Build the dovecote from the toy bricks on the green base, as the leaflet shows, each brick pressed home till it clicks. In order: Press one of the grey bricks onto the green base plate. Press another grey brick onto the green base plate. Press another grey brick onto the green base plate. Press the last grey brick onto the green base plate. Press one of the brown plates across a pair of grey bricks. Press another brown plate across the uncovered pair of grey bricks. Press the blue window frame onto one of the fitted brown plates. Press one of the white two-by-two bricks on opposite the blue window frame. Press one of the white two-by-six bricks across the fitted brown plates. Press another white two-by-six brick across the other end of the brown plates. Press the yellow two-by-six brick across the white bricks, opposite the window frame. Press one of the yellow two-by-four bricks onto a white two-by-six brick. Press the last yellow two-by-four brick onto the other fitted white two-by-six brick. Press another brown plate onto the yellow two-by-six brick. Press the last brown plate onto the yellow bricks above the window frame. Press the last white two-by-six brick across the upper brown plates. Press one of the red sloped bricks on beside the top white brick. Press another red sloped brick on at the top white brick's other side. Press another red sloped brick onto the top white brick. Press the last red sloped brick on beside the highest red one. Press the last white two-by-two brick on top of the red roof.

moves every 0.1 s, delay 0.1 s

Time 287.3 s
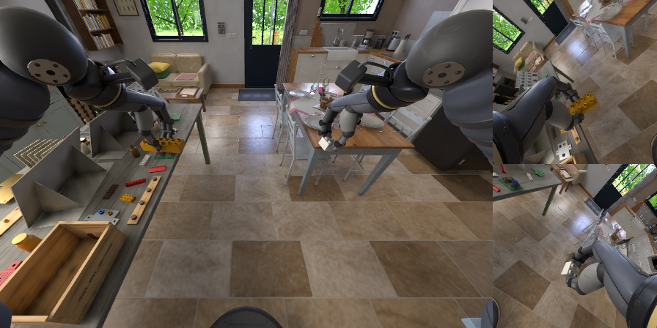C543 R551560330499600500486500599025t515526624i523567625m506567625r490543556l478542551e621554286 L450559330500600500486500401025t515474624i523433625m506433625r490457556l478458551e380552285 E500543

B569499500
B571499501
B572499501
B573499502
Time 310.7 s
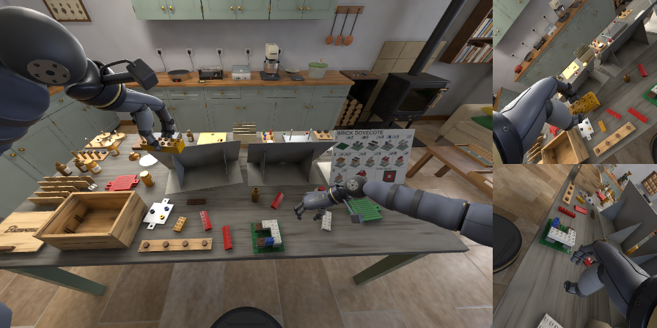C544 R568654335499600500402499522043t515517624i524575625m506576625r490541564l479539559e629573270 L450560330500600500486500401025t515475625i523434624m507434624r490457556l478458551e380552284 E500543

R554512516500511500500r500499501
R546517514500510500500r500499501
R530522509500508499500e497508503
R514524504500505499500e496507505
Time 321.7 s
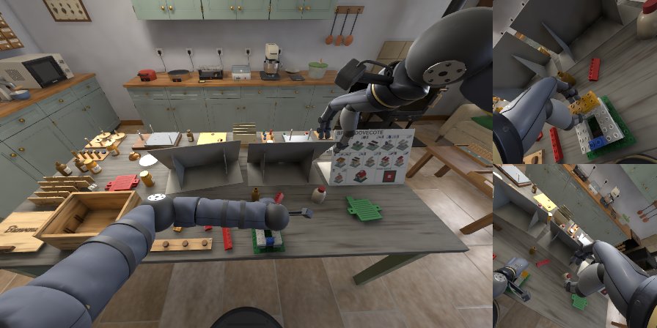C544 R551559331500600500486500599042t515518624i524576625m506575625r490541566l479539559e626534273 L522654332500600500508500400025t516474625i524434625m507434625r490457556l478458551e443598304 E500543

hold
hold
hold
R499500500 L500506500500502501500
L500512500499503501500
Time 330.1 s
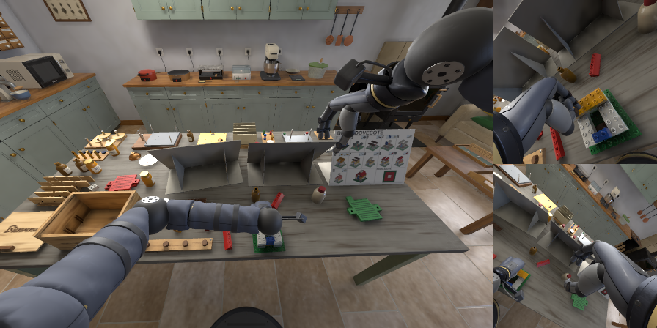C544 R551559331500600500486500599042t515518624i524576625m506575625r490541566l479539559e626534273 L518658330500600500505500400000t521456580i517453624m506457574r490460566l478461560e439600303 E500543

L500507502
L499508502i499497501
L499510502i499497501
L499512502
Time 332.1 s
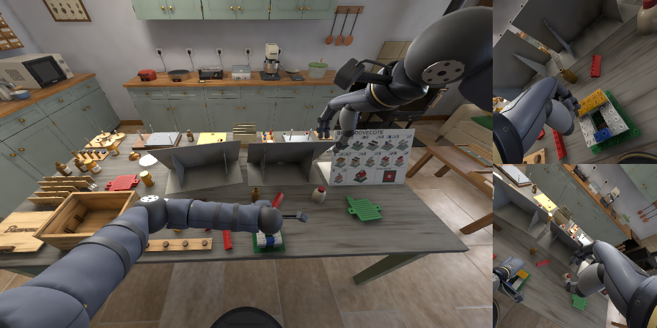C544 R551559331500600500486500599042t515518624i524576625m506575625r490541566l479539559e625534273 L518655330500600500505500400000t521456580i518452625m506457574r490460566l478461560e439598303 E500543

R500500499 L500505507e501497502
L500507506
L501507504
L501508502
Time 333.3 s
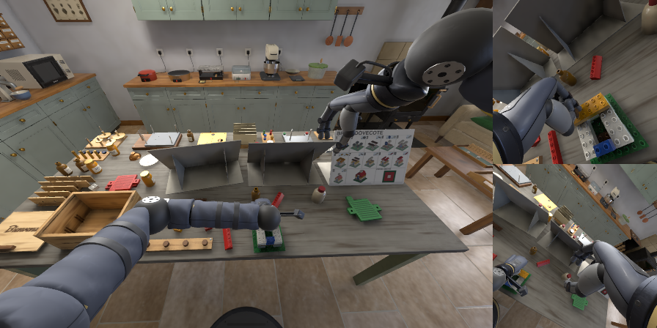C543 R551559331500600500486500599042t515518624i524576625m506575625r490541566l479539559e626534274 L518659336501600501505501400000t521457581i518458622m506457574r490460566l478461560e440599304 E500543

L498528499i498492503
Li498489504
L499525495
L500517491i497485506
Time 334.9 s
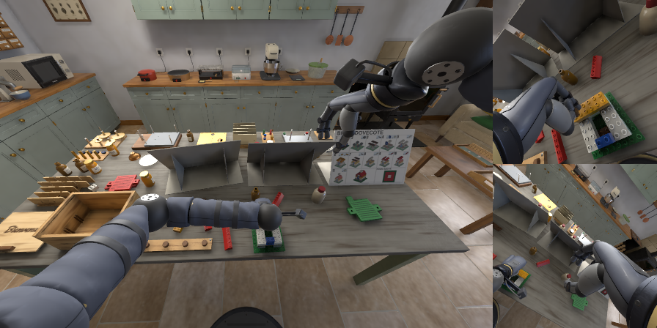C544 R551560330500600500486500599042t515518624i524576625m506575625r490541566l479539559e625534273 L518654333500600500505500400000t521456580i518453624m506457574r490460566l478461560e439596305 E500543

L501471500
L500479500
L500490500e500493504
R500500500
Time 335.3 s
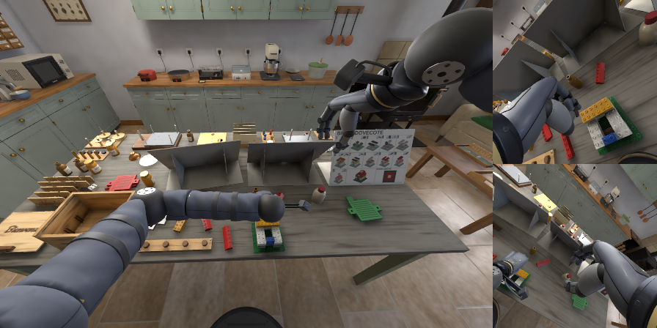C544 R551560330500600500486500599042t515518624i524576625m506575625r490541566l479539559e625534273 L518643333500600500505500400000t521456580i518453624m506457574r490460566l478461560e438593307 E500543

R500500500
hold
Lt500500502i499496501m500500501
Lt499501517i499484504m499499512
Lt497518538i500463505m499490532
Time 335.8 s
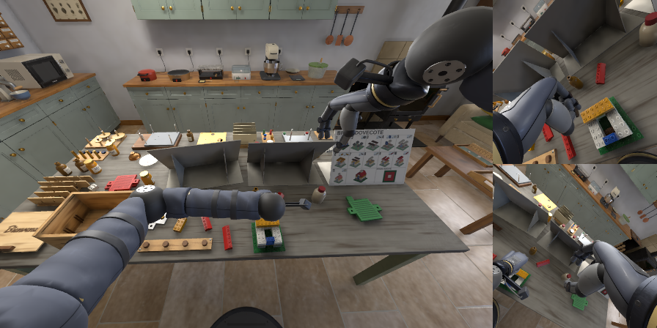C544 R551559331500600500486500599042t515518624i524576625m506575625r490541566l479539559e625534273 L518643333500600500505500400000t521456585i517450625m506457577r490460566l478461560e438592307 E500543

Lt495546540i503455502m499461546
Lt496550525i505462498m501440537l501500500
Lt497538506i505475496m501448517
Lt499517498i504486496m501474501
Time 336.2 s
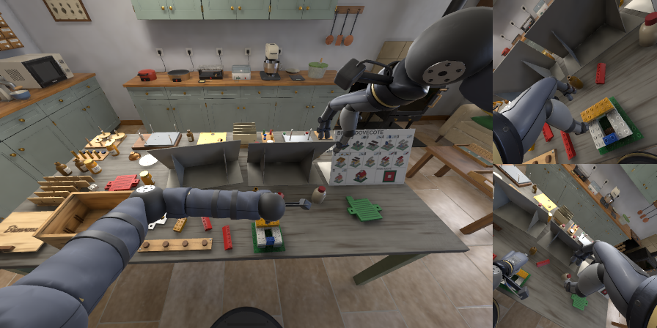C544 R551559331500600500486500599042t515518624i524576625m506575625r490541566l479539559e625534273 L518643333500600499505500400079t516501625i521404627m505410626r490460566l478461560e438592307 E500543

Lt499507498m501491499
Lt500503499
hold
hold
hold
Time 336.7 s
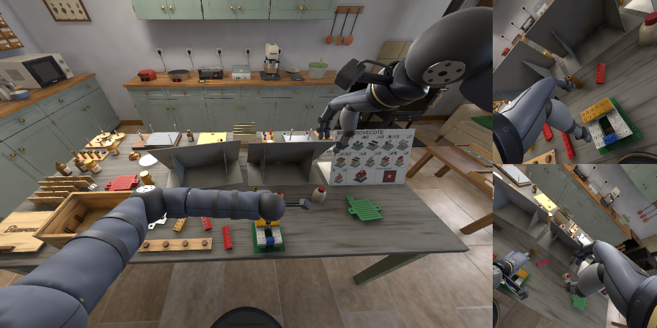C544 R551559331500600500486500599042t515518624i524576625m506575625r490541566l479539559e625534273 L518643333500600500505500400096t515512623i524394624m507393625r490460566l479461560e438592307 E500543

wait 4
L486501500500508500500t500487501i500513501m500509500
L470502501500517500500t500483501i500517501m500512500
L457504503500522499500t500485501i500514501m500512500
L451505503500525499500t500488500i500513500m500512500e433483486
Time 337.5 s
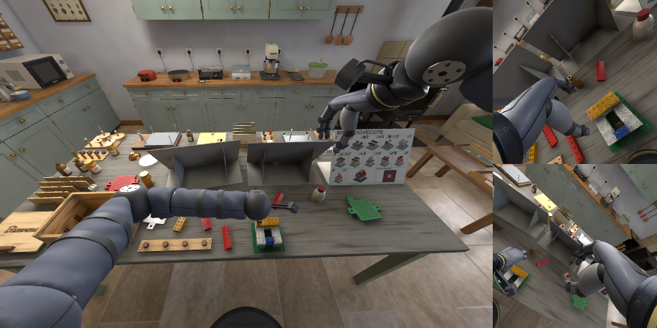C544 R551559331500600500486500599042t515518624i524576625m506575625r490541566l479539559e625534273 L510643333500600500489500401078t515499624i524409625m507403625r490460566l479461560e429591306 E500543

L449505503500527500500t500486500i500513500m500512500e432478481
L450505503500528500500t500488500i500511500m500512500e437476476
L451506503500528500500t500496500i500505500m500512500e443475473
L450506503500528500500t500498500i500503500m500505500e451471473
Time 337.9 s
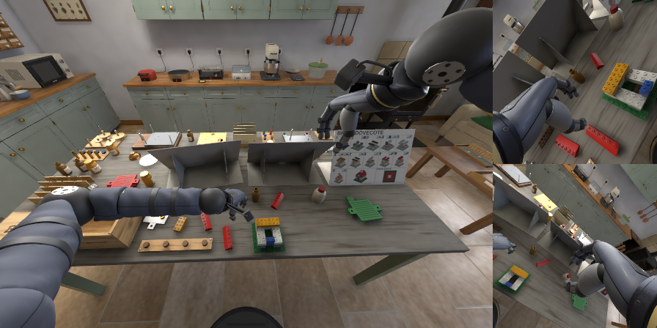C544 R551560331500600500486500599042t515518624i524576625m506575625r490541566l479539559e626534273 L489646334500600500451500413049t515484624i524423625m507418625r490460566l479461560e402583298 E500543

L449507503499528500500t500502500i500501500
L450507503499527499500t500493499i500505499m500502499r500500499l500500499e472465482
L457506503500523499500t500498500i500501500m500503500e481466488
L465504503500519500500t500493499i500503499m500504499e489476492
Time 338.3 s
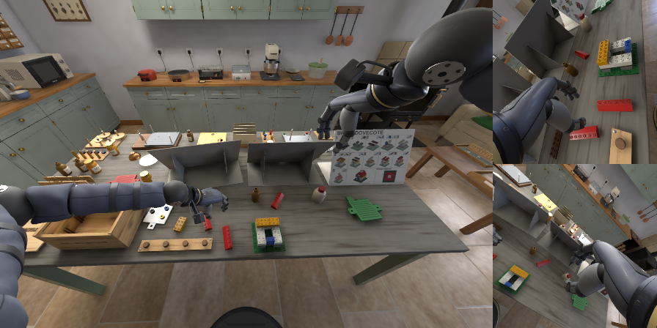C544 R551559331500600500486500599042t515518624i524576625m506575625r490541566l479539559e626534273 L466649335500600500419500442041t515481624i524427625m507423625r490460566l479461559e383566287 E500543

L470505503500517500500t500501500i500498500m500501500e492486493
L469506503500517500500r500500501e490503487
L467506502500518500500l500500501e488517482
L465507501499520500500i500499501e491521484
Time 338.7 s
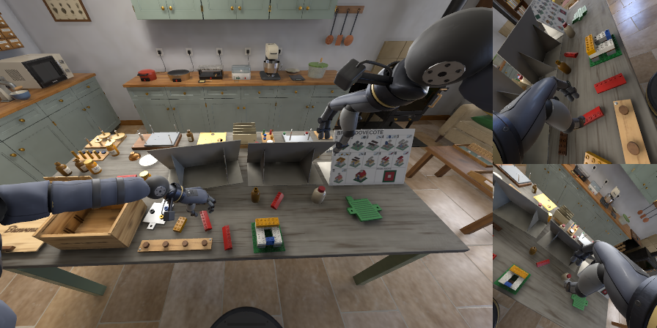C544 R551560331500600500486500599042t515518624i524576625m506575625r490541566l479539559e625534273 L454651336500600500408500460041t515481624i524425625m507425625r490460566l478461559e380564284 E500543

L461510502500523500500
L457512503500526500500
L457515503500527500500
L461518503500525500500
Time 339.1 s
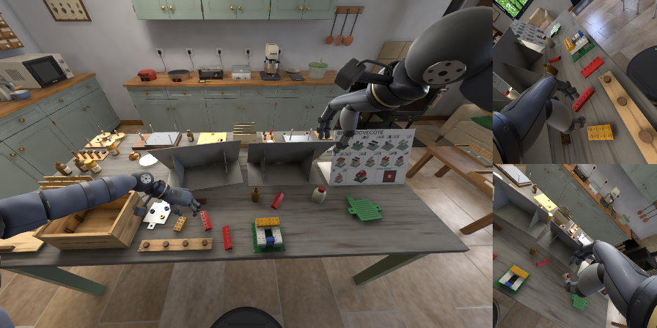C544 R551559331500600500486500599042t515518624i524576625m506575625r490541566l479539559e625534273 L435656337500600500400500499042t515482624i524424626m507425625r490460566l478461560e378573279 E500543

L472521501500519500500
L485522500500513500500
L495516500500507501500
Le504500505
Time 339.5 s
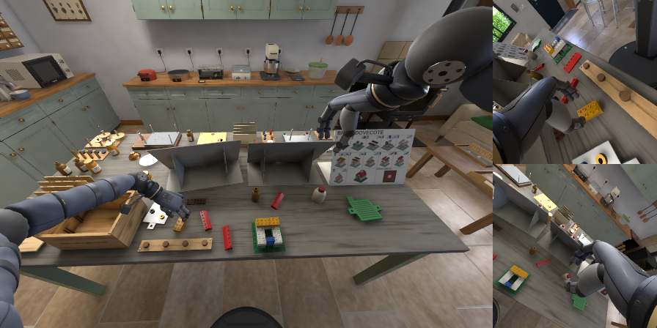C544 R551559331500600500486500599042t515518624i524576625m506575625r490541566l479539559e626534273 L427664337501600499402501519042t515482624i524424626m507425625r490460566l478461560e381578281 E500543

L500501500
hold
hold
hold
L498510500501500500500
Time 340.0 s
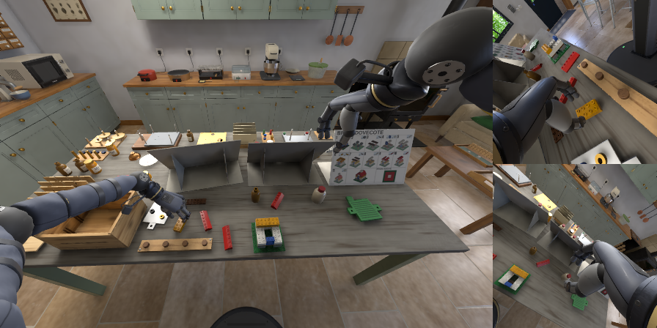C544 R551559331500600500486500599042t515518624i524576625m506575625r490541566l479539559e625534273 L427665338500600499402500520042t515482624i524424626m507425625r490460566l478461560e382578282 E500543

L496520499t500496501i500505500m500503501
L497524499i500506500m500504501
L499521500t500495500i500506499m500505500
L500512500t500494500i500506500m500506500
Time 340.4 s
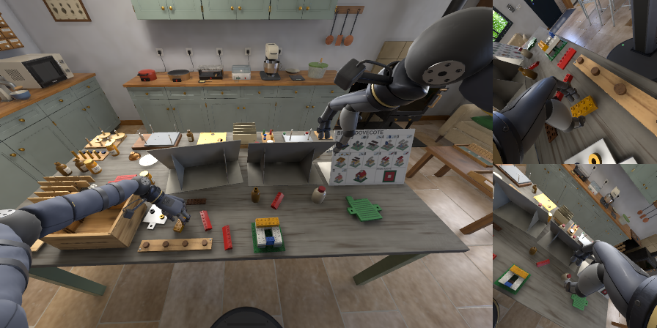C544 R551559331500600500486500599042t515518624i524576625m506575625r490541566l479539559e625534273 L425672337500600500402500520035t515479625i524429626m507428626r490460566l478461560e385583283 E500543

L500504500t500495500i500505500m500506500
Lt500495500i500502500m500505500
Lt500493498i499503499m500503499r500500499l501500499
Lt502479494i499509497m499508496r500500497l501500497
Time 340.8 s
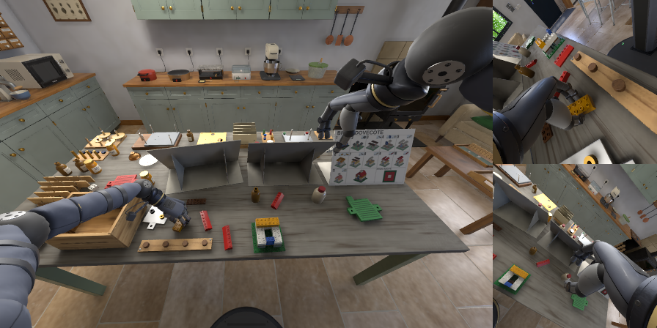C544 R551559331500600500486500599042t515518624i524576625m506575625r490541566l479539559e625534273 L425674337500600500402500520029t515476625i524433626m507432626r490460566l478461560e385584283 E500543

L500497500t503468488i498516495m499514493
L502484499500499500500t503465486i498518494m499517493r500500497l501500497
L506469499500498500500i498519494r500500497l501500497e488481494
L519460496500497500500r500500497e487476494
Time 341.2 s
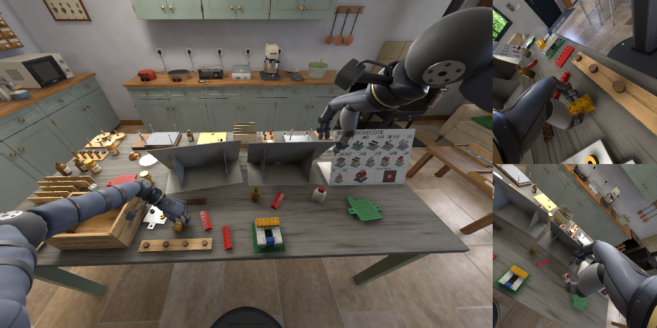C544 R551559330500600500486500599042t515518624i524576625m506575625r490541566l479539559e626534273 L426670337500600500402500519026t515473624i524433625m506433625r490460563l479461557e382580281 E500543

L534458493500496500500t504466486m499517493r500500497l500500498e490477497
L546464491500496500500i497518494r500500497l500500498e495482500
L554470490500495500500e502487507
L559477488500495500500r500499498l500499498e507490512
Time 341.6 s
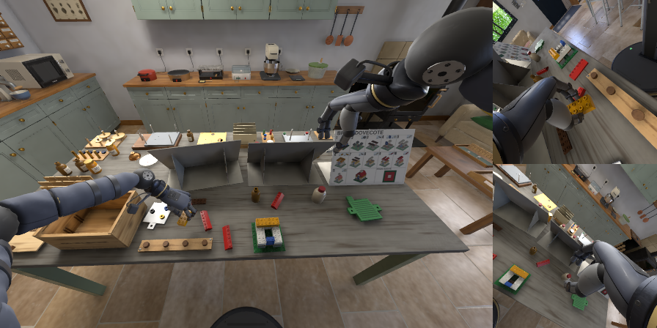C544 R551559331500600500486500599042t515518624i524576625m506575625r490541566l479539559e626534273 L439655335500600501401500514025t515473624i525433625m507432625r490460560l479461554e380573281 E500543

L561482488500495499500e513492518
L561486487499495499500
L561489487500495499500r499499499l500499499
L562492487500495500500e529496528
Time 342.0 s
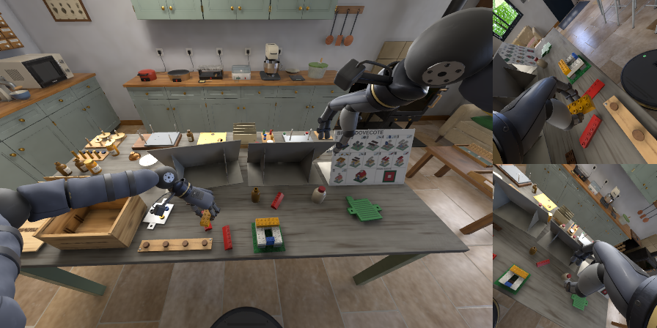C544 R551559331500600500486500599042t515518624i524576625m506575625r490541566l479539559e625534273 L464647330500600500400500507025t515473624i524433625m507432625r490460558l479460552e385570288 E500543

L563495487500495500500e535493531
L564498488500495499500r500499499l500499499e540493531
L563501488500495499500
L559506488500496500500
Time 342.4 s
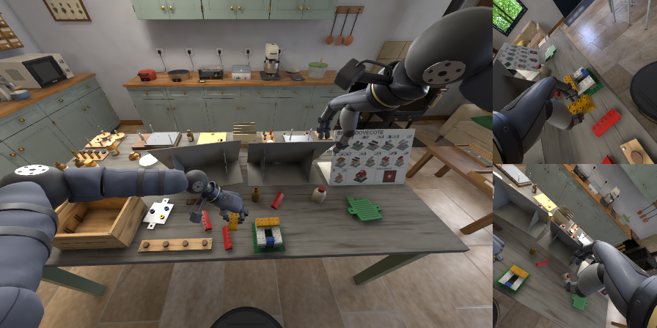C544 R551559331500600500486500599042t515518624i524576625m506575625r490541566l479539559e625534273 L491645325500600500400500500025t515473624i524433625m506432625r490459557l478459551e399567301 E500543

L552512489500496500500r500499499
L536518492500496499500
L519522496
L506516499
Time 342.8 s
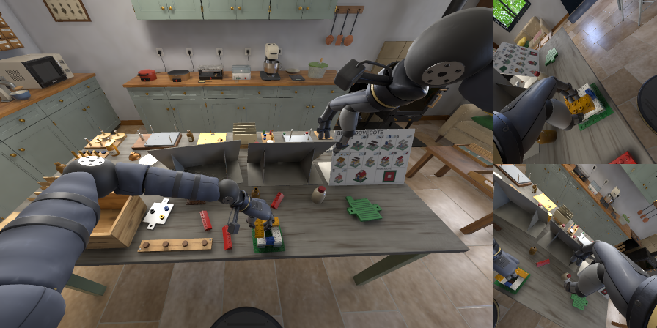C544 R551560331500600500486500599042t515518624i524576625m506575625r490541566l479539559e625534273 L513650320500600500400500494025t515473624i524433625m506432625r490458556l478458551e417571309 E500543

hold
hold
hold
L498503500499498499500
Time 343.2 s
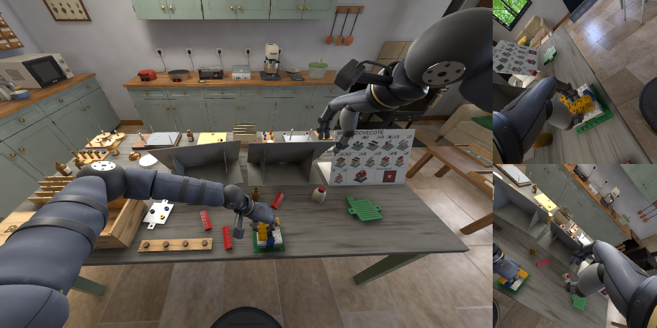C544 R551559331500600500486500599042t515518624i524576625m506575625r490541566l479539559e626534273 L515654320500600500400500493025t515473624i524433625m506432625r490457556l478458551e419574309 E500543

L497506500498496499500e498502499
L497510500498496499500
L499512500
L500512501
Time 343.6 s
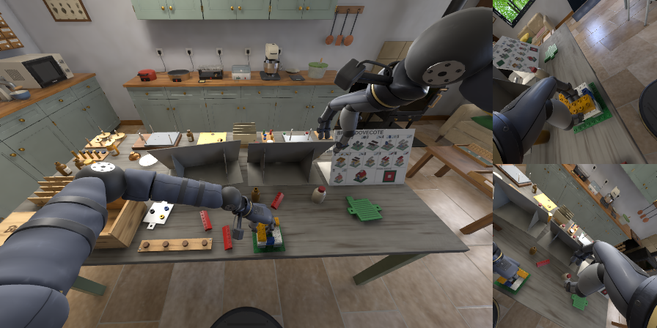C544 R551559331500600500486500599042t515518624i524576625m506575625r490541566l479539559e626534273 L514657320502600498401501489025t515473624i524433625m506432625r490457556l478458551e419576309 E500543

L502510502
L502508501
L500506500
L500503500
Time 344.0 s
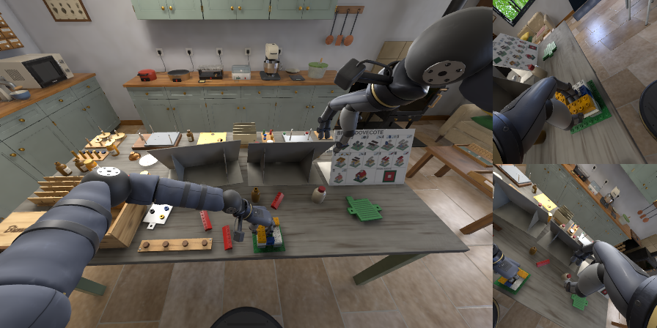C544 R551559331500600500486500599042t515518624i524576625m506575625r490541566l479539559e625534273 L514661321502600498401501489025t515473624i524433625m506432625r490457556l478458551e420578308 E500543

hold
Lt505466486i497519493
hold
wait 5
L500505500
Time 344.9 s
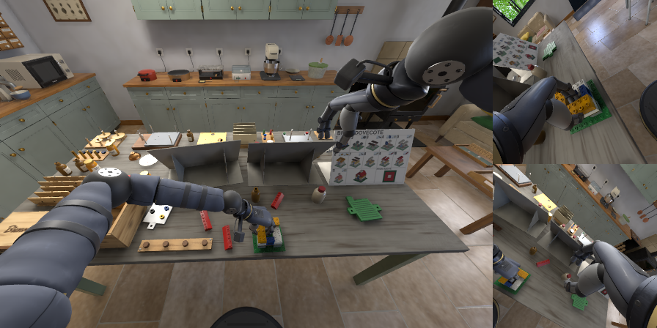C544 R551559331500600500486500599042t515518624i524576625m506575625r490541566l479539559e625534273 L515661321502600498401502489025t515473624i524434625m506433625r490457556l478458551e420578309 E500543

L500508500
L499511500
L499514500
L499516500
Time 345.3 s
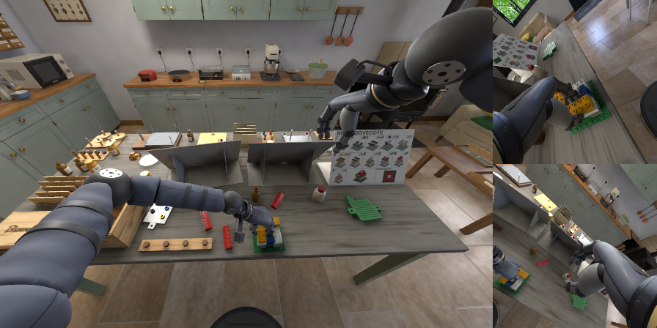C543 R551559331500600500486500599042t515518624i524576625m506575625r490541566l479539559e626534274 L515662322502600498401502489025t515474624i524434625m506434624r490457556l478458551e421579309 E500543

L499516500t504465486i498517495
L498515500
hold
L498508499
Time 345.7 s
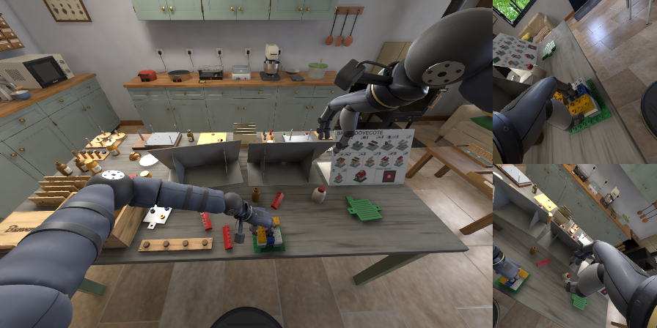C543 R551559331500600500486500599042t515518624i524576625m506575625r490541566l479539559e626534274 L515664322502600499401502489025t515475624i524435625m506434624r490457556l478458551e421580309 E500543

L498505499
L498502500
L498499499
L498499499
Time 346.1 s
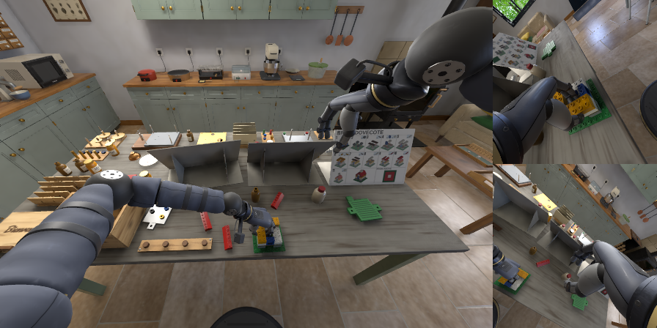C544 R551559331500600500486500599042t515518624i524576625m506575625r490541566l479539559e625534273 L515663321502600498401502489025t515475624i524435625m506434624r490457556l478458551e420580308 E500543

L499499500
hold
L500499500
Lt503473491i498513496m499512496
L500499500t501490498i499504499m500504499
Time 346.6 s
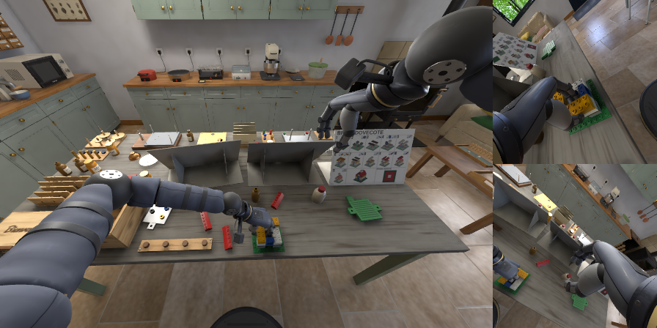C544 R551559331500600500486500599042t515518624i524576625m506575625r490541566l479539559e625534273 L514663321502600498401501489026t515475624i524434625m506434624r490457556l478458551e420579308 E500543

Lt500501500i500499500m500499500
L500499500t500502500i500498500m500498500
Lt500503500i500497500m500497500
L500498500t500503500i500496500m500496500
L500495500t500504500i500495500m500495500r500502502l500501501
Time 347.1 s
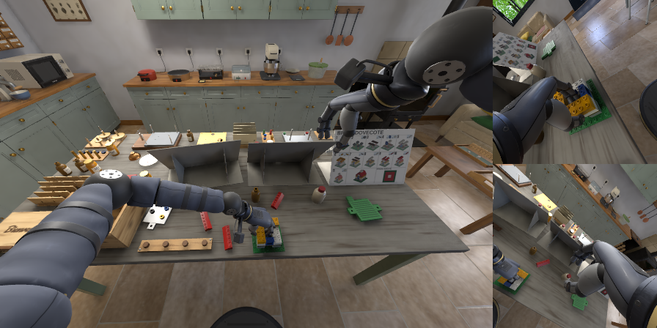C544 R551559331500600500486500599042t515518624i524576625m506575625r490541566l479539559e625534273 L514663321502600498401501489032t515478625i524432625m506431625r490457556l478458551e420579308 E500543

L498483500500497500500t500505500i500494500m500494500r500502506l501502505
L494470500500494500500t500503500i500495500r500501505l500502504e489481501
L485458502500489501500r500500503l501502504e477476497
L477452503500484501500r500500502l500501504e469477492
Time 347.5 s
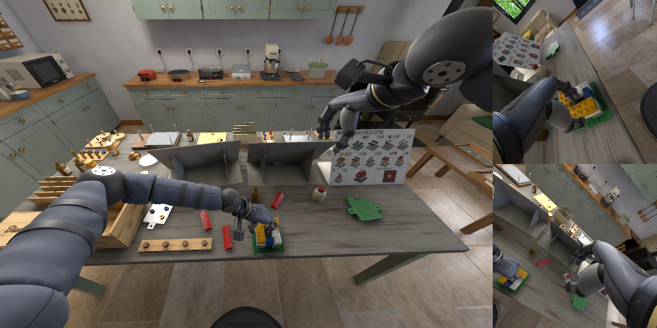C544 R551559331500600500486500599042t515518624i524576625m506575625r490541566l479539559e625534273 L513656321502600498401502485043t515483625i524425625m506425625r490459560l478460554e417575308 E500543

L471448504500481501500r500500502
L468448504500480501500t500499500r500500502
L467448505500480501500r500500502l501500502
L466449505499481501500r500500502
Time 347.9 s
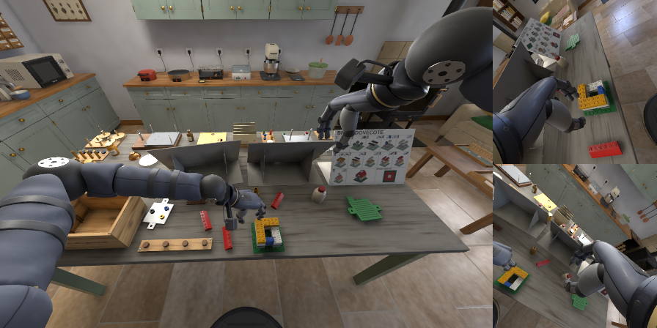C544 R551559331500600500486500599042t515518624i524576625m506575625r490541566l479539559e626534273 L502634322501600499409501459044t515483625i524424625m506424625r490459563l478461558e403565303 E500543

Re500500500 L466449505499481501500r500500502e471470480
L465449504500480501500r500500502e472469478
L465449505500480501500e475473477
L464449505499480501500e478474476
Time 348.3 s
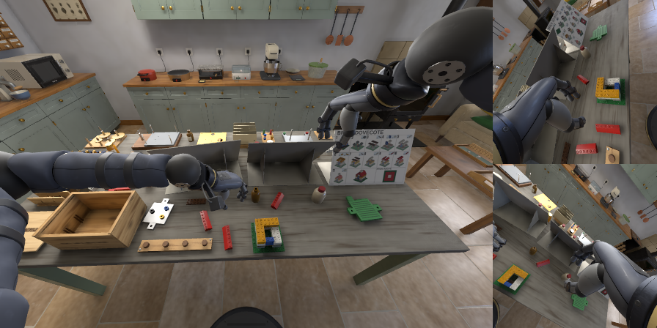C544 R551560331500600500486500599042t515518624i524576625m506575625r490541566l479539559e625534273 L485609325501600500427501432043t515482625i524424625m506424625r490459566l479461560e387551292 E500543

L464449505499480501500e481476476
L464449505500480501500e484477476
L464450505499481501500e486480477
L464450505499481501500e488480478
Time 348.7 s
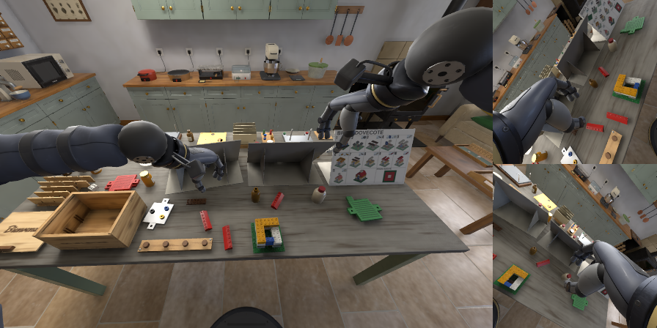C544 R551559331500600500486500599042t515518624i524576625m506575625r490541566l479539559e625534273 L470587327501600500450500413043t515482625i524424625m506424625r490459566l479461560e379542281 E500543

L464450505500481501500
L465451505500481501500
L469457505499483501500
L474465504499486501500
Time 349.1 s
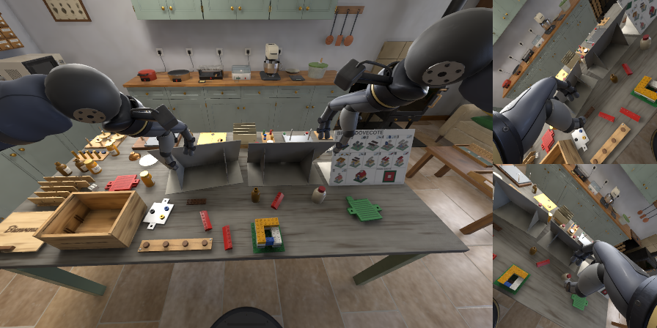C544 R551560331500600500486500599042t515518624i524576625m506575625r490541566l479539559e626534273 L455567329500600501476501403043t515482625i524424625m506424625r490459566l479461560e376535273 E500543

L485479503499492500500
hold
hold
L500500500500500501500
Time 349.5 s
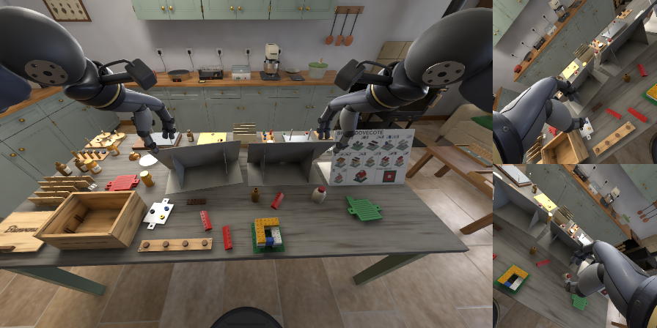C544 R551560331500600500486500599042t515518624i524576625m506575625r490541566l479539559e626534273 L449559330501600500486500401043t515482625i524424625m506424625r490459566l479461560e376534272 E500543

L500500500
hold
B500500497
B500500491
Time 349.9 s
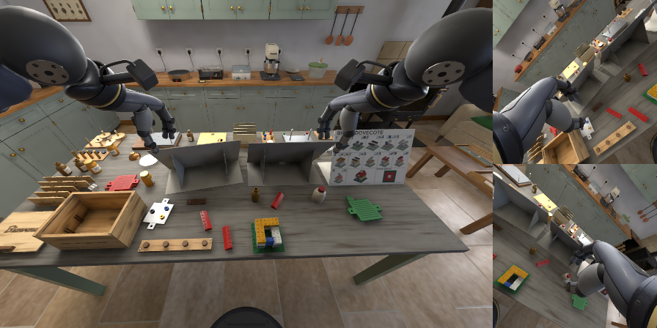C544 R551560331500600500486500599042t515518624i524576625m506575625r490541566l479539559e626534273 L449559330500600500486500401043t515482625i524424625m506424625r490459566l479461560e376534272 E500543

B500500484
B500500477
L502500500 B500500470
R502500499 B500500464
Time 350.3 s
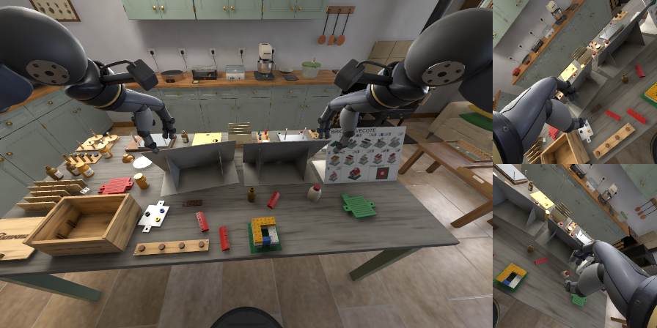C544 R551560331500600500486500599042t515518624i524576625m506575625r490541566l479539559e626534271 L449560330500600500486500401043t515482625i524424625m506424625r490459566l479461560e377534274 E500543

B500500458
B500500453
B500500447
B500500442
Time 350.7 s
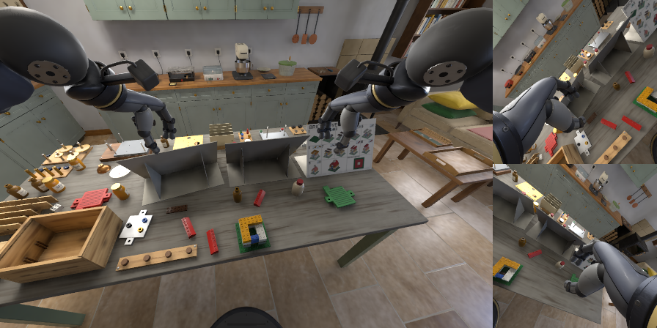C544 R552560330500600500486500599042t515518624i524576625m506575625r490541566l479539559e627534270 L450560330500600500486500401043t515482625i524424625m506424625r490459566l479461560e377534275 E500543

L501500500 B500500437
B500500432
B500500428
R501500499 B500500425
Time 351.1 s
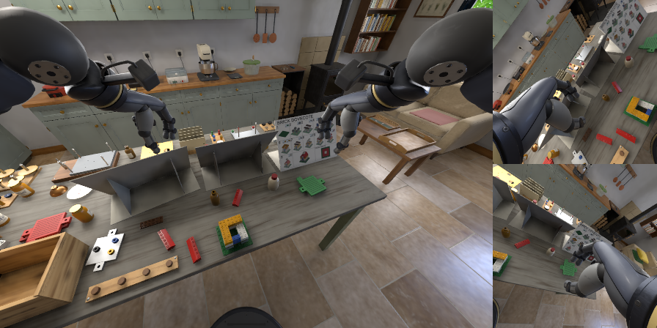C544 R552560330500600500486500599042t515518624i524576625m506575625r490541566l479539559e627534269 L450560330500600500486499401043t515482625i524424625m506424625r490459566l479461560e378534276 E500543

L501499499 B500500422
B500500419
B500500417
L500500500 B500500416
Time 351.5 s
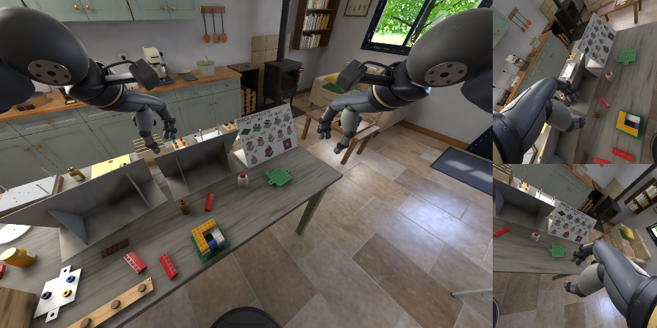C544 R552560330500600500486500599042t515518624i524576625m506575625r490541566l479539559e628534268 L450560330500600499486499401043t515482625i524424625m506424625r490459566l479461560e378534276 E500543

B500500414
B500500414
B500500414
B500500414
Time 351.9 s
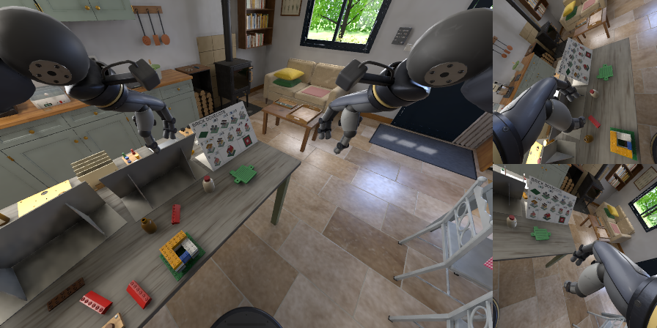C544 R552560330500600500486500599042t515518624i524576625m506575625r490541566l479539559e628534268 L450560330500600499486499401043t515482625i524424625m506424625r490459566l479461560e378534277 E500543

B500500415
B500500417
B500500419
B500500421
